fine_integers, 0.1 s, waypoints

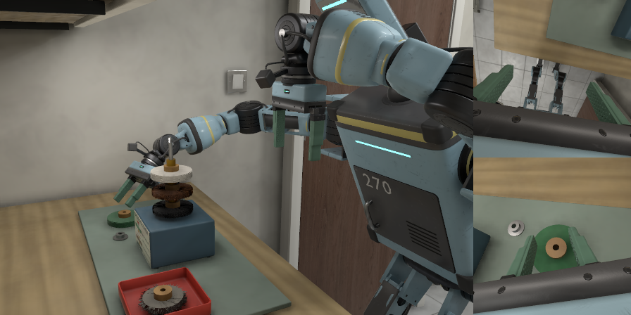R 664 -474 79, 72 28 -64, 37 -93 1, 48. L 432 49 325, 0 0 -100, 0 -100 0, 110. Base. Camera 876 700 507, -43 -87 -25, -90 44 1
66392,-47384,7920,-26632,-5214,-12507,4834,43181,4897,32540,-31414,-2,-10,11000,0,0,0

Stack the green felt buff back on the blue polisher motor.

66392,-47384,5320,-26601,-5206,-12472,4834,43134,4926,32481,-31413,-2,-5,11000,46,37,-4
